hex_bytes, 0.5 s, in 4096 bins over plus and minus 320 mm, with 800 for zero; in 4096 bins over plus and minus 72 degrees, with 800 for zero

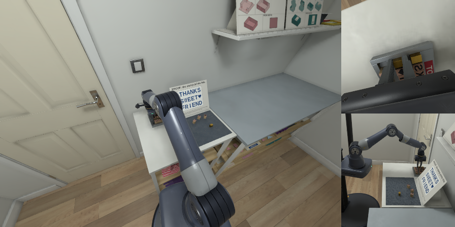R -150 664 614, -1 100 1, -38 -1 92, 21. Base. Camera 702, 0 70 71, 100 0 0

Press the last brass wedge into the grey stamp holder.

7FE8018027FD7FE7FFAF8800800800
